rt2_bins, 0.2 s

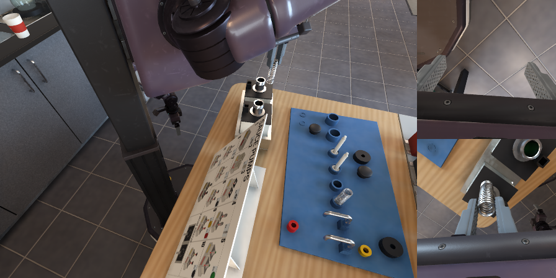R 379 4 1056, 0 0 -100, -99 -12 0, 24. L 60 331 543, 0 0 -100, 0 100 0, 110. Base. Camera -48 -532 1478, 20 59 -78, 93 -36 -3

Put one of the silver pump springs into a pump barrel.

0 123 152 128 128 128 128 209 128 128 128 128 128 128 0 128 128 128
